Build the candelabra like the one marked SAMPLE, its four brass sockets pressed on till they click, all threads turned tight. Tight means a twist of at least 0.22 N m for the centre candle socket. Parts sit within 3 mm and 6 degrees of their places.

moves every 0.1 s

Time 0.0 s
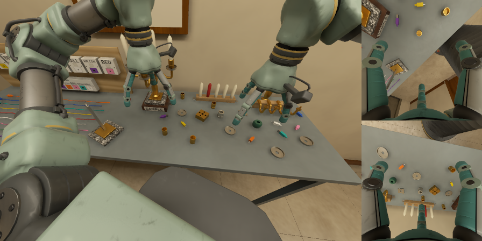C547 R557564319500600500410500544142t500418647i571541647m429541647e607519272 L475560334500600500590500456142t500582647i571459647m429459647e410526332

R500499498t500501500i499500500m501500500 L500499498t500499500i499501500m501500500
Rt500509500i492496500m508496500 L500496500500501500500t500491500i492505500m508505500
Rt500512500i490494500m510494500 L500491502501502500500t500488500i490506500m510506500
Rt500511500i491494500m509494500 L499481508501505501500t500489500i490505500m510506500
Rt500508499i491495499m509495499 L498470514502509501500t500492500i491505500m509505500
Rt500506500i491495500m509495500 L498459520503512502500t500494500i490505500m510506500
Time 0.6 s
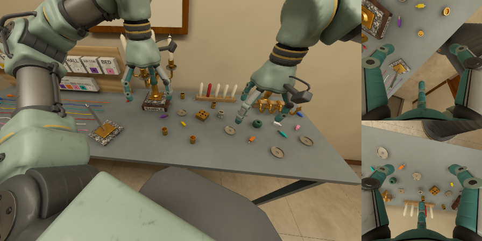C547 R557564319500600499410500544120t500432647i559534647m441534647e607519272 L474555337500600500588500452121t500569647i559466647m441466647e410523331

Rt500505500i491495500m509495500 L497451524504515502500t500495500i490506500m510506500
Rt500506500i490494500m510494500 L496449525504516502500t500495500i491506500m510505500
Rt500507500i490494500m510494500 L496450524503515502500t500493500i490506500m510506500
Rt500508500i490494500m510494500 L496458520503513502500t500492500i490506500m510506500e511462482
Rt500508500i490494500m510494500 L497468515503510502500t500492500i490506500m510506500
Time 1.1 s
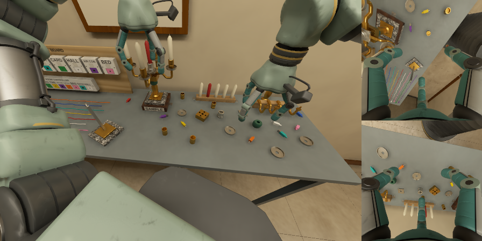C547 R557564319500600499410500544092t500441647i545526647m455526647e607519272 L473537347498600504577505436092t500559647i545474647m456474647e413507325

Rt500508500i490494500m510494500 L498479508t500492500i490506500m510506500
Rt500508500i496498500m504498500 L499488504t500492500i490506500m510506500
Rt500508500i496497500m504498500 Lt500491500i489506500m511506500
R501499499t500511500 Lt500489500i494503500m506503500
Rt500505499i490494498m510494498 Lt500488500i495503500m505503500
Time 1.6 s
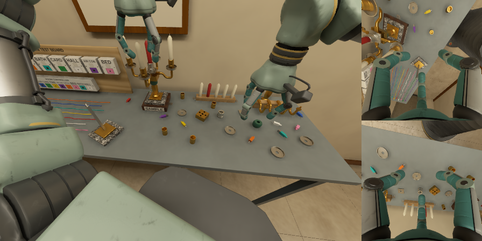C547 R557564319500600499410500544070t500454647i536520647m464521647e607519272 L472532349497600506573507432061t500546647i530483647m470483647e414502322

Rt500520495i473485490m527484490 L501499498500500500500t500488500i496502500m503502500
Rt500503499i496498499m504498499 Lt500499499i497502499m503502499
Rt500500501i507505502m493504502 Lt500488496i482510493m518510493
R501498497 L501498497t500495500i499500500m501500500
Rm491505502 L502498496t500488498i489506496m511506496
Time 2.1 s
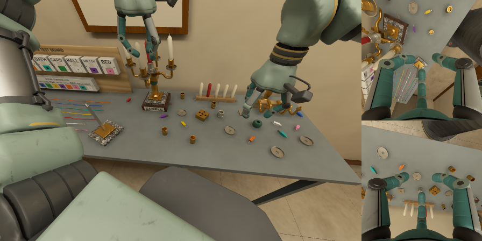C547 R557564319500600499410500544057t500461646i531518646m469518646e607519272 L472532349497600506573506432034t500531645i519489644m481489644e414502322

Lt500500502i508496503m492496503
R500498497 Li506497502m494497502
Ri501500500
hold
hold
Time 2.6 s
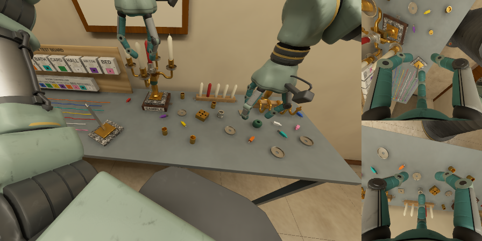C547 R557564319500600499410500544063t500460647i534520647m466520647e607519272 L473532349497600506573506432045t500530647i526485647m474485647e415502322

B501499498
B506494492
B513486482
B521477471
B528469460
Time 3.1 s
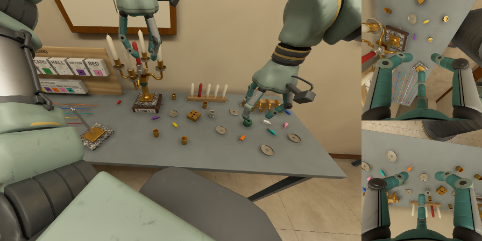C547 R558564319500600500410501544063t500460647i534520647m466520647e607519273 L474532349498600506573506432045t500530647i526485647m474485647e415502321

B534462451
B539456444
B542452439
B544450435
B544448434
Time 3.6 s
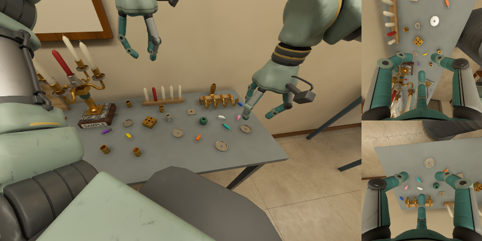C547 R557564318500600499410500544063t500460647i534520647m466520647e603519273 L473532349497600506573506432045t500530647i526485647m474485647e409502318

B544449434
B542451437
B540455442
B535460449
B530466457
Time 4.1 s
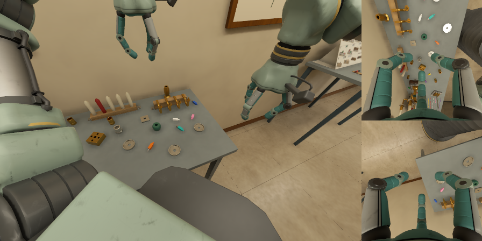C547 R556564318499600499410500544063t500460647i534520647m466520647e603519272 L472532348496600506573507432045t500530647i526485647m474485647e409502319

B523474466
B517482476
B509491487
hold
hold
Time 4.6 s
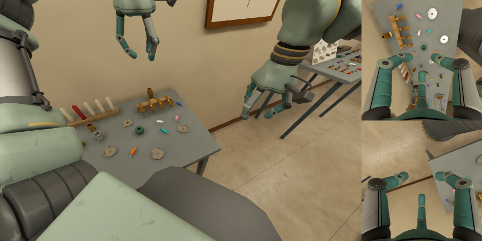C547 R556564318500600500410500544063t500460647i534520647m466520647e606519272 L472532348497600506573507432045t500531647i526485647m474485647e413502322

hold
hold
hold
hold
hold
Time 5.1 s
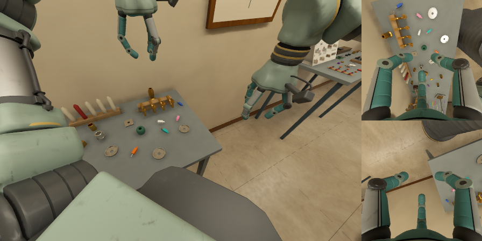C547 R557564319500600499410500544063t500460647i534520647m466520647e607519272 L473532349497600506573507432045t500531647i526485647m474485647e414502322

hold
hold
hold
hold
hold
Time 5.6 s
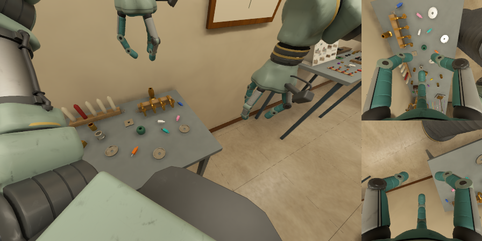C547 R557564319500600499410500544063t500460647i534520647m466520647e607519272 L473532349497600506573506432045t500531647i526485647m474485647e415502322

L499504504
L496511511
L492524524
L489535535
L486544544
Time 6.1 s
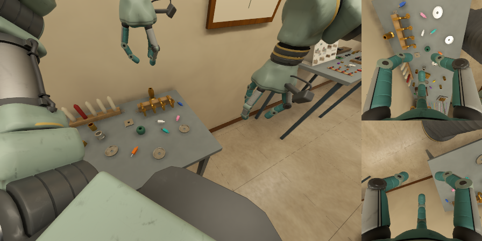C547 R557564319500600499410500544063t500460647i534520647m466520647e607519272 L470540357497600506573506432045t500531647i526485647m474485647e413506325

L485549548
L484551550
L484552551
L484552551
L484552551
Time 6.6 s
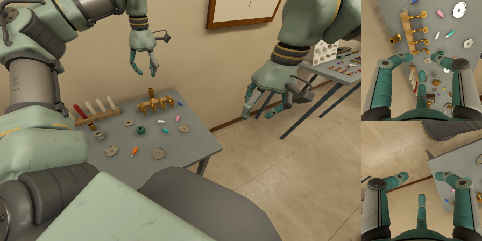C547 R557564319500600499410500544063t500460647i534520647m466520647e607519272 L464561377497600506573506432045t500531647i526485647m474485647e412518331

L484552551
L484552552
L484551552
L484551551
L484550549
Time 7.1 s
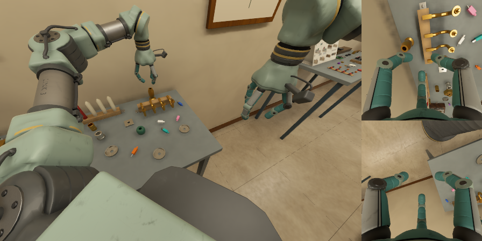C547 R557564318500600499410500544063t500460647i534520647m466520647e607519272 L457582399497600505573506432045t500531647i526485647m474485647e417529337

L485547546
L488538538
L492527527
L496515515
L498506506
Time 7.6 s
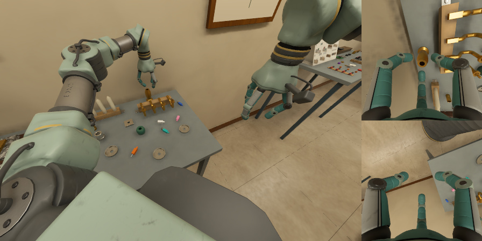C547 R557564318500600499410500544063t500460647i534520647m466520647e607519271 L453595411497600506573506432045t500531647i526485647m474485647e427538342

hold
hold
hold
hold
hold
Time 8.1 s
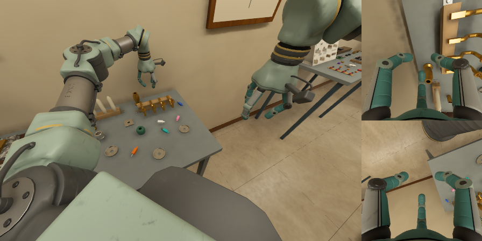C547 R557564318500600499410500544063t500460647i534520647m466520647e607519271 L453595412497600506573506432045t500531647i526485647m474485647e428538343

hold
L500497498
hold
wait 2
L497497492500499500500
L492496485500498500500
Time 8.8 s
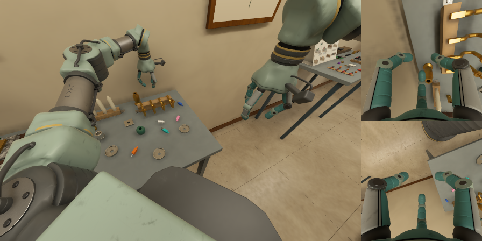C547 R557564318500600499410500544063t500460647i534520647m466520647e607519271 L453595412497600506573506432045t500531647i526485647m474485647e427538342

L484495472499496499500
L476493462499495499500
L467493460499493499500
L461493466499493499500
L458498480498493499500
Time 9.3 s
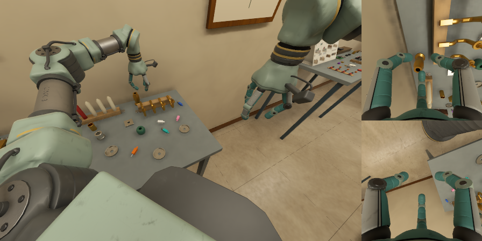C547 R557564318500600499410500544063t500460647i534520647m466520647e607519272 L443593400498600505578505438045t500531647i526485647m474485647e410537335

L460503494498493499500
L469512502498494499500
L479518505
L489522503
L495521501500499500500
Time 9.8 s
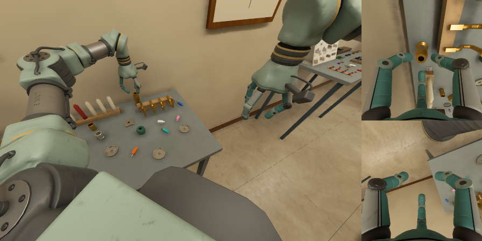C547 R557564319500600499410500544063t500460647i534520647m466520647e608519271 L431598400499600503582503443045t500531647i526485647m474485647e404540332

L499517499
L500511498
hold
hold
hold
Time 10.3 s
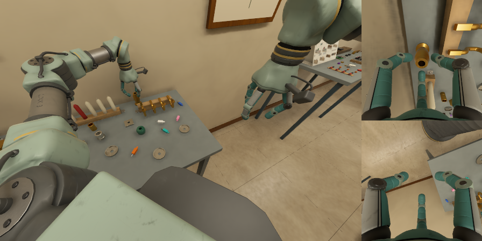C547 R557564318500600499410500544063t500460647i534520647m466520647e608519271 L431603400499600503583503444045t500531647i526485647m474485647e404543333

hold
Lt500495500i496502500m504502500
Lt500494500
Li495503500m505503500
Lt500494500i495503500m505503500
Lt500495500i495503500m505503500
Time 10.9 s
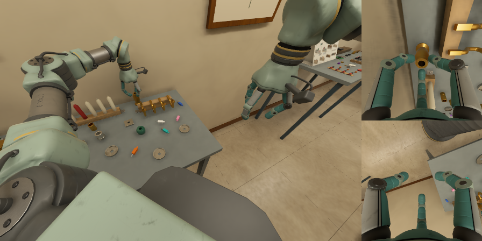C547 R557564318500600499410500544063t500460647i534520647m466520647e608519272 L431603400499600503583503444032t500523647i521488647m479488647e404543333

Lt500494500i495503500m505503500
Lt500494500i495503500m505503500
Lt500500499i498501500m505503500
Li500500499m505503500
Lt500497499i497502499m501501499
Lt500490497i491506496m507504496
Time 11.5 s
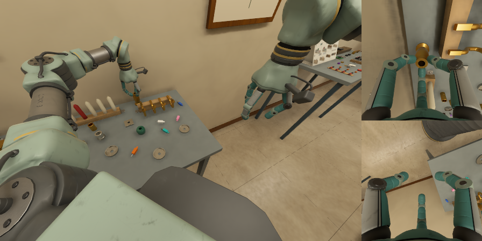C547 R557564319500600499410500544063t500460647i534520647m466520647e608519272 L431603400499600503583503444024t500521647i518489647m485491647e404543333

Lt500486495i485509493m512506493
hold
Lm512507494
hold
L500497499
L500495498
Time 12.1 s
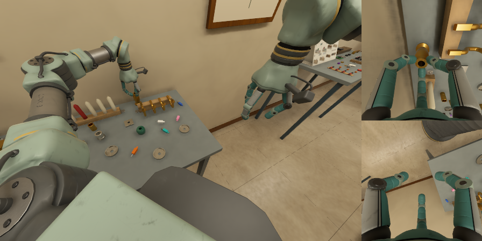C547 R557564319500600499410500544063t500460647i534520647m466520647e607519272 L431603400499600503583503444022t500519647i518489647m485491647e404543333

L500488498500499500500
L502479496501498500500t500488495i485511492m513507493
L505465492501494500500t500487494i483512490m515508491
L508453485501490500500t500485494i482513490m517509490
L512443477500485500500t500485493i481513489m517510489
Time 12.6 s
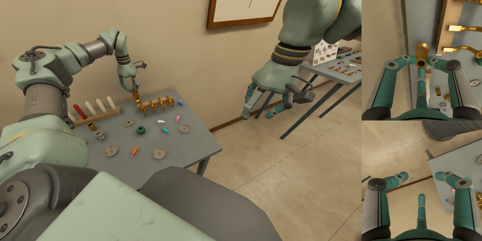C547 R557564318500600499410500544063t500460647i534520647m466520647e608519271 L432593397498600503586503450021t500519647i517489647m486491646e403539331

L516442469500482500500m517510490
L522449458500480500500m516509491
L527459449500479500500
L530468442500478500500
L532473438499478500500
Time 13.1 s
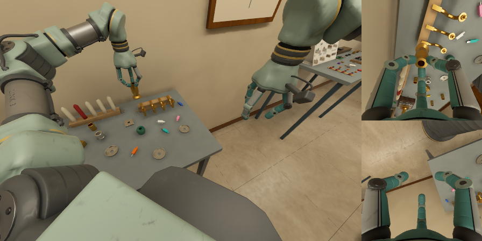C547 R557564318500600499410500544063t500460647i534520647m466520647e608519271 L441576380498600503597503475021t500519647i517489647m486492646e398532326

L532476438499479500500
L530478440499480500500e496500497
L525482451500484500500e500500500
L518486464500488500500
L511492478
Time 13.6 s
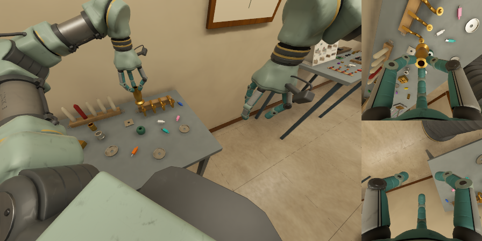C547 R557564319500600499410500544063t500460647i534520647m466520647e607519272 L451570361497600503600503498021t500519647i517489647m486492646e396532324

Li482514489
hold
hold
hold
hold
B499501505
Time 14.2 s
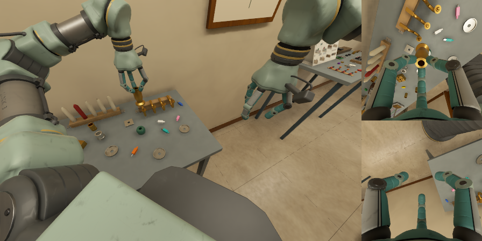C547 R557564319500600499410500544063t500460647i534520647m466520647e608519271 L452569359497600502600503500021t500519647i518490647m486492646e396531324

B496503515
B493505526
L497497498500499499500 B490507536
B487509546
B484511555
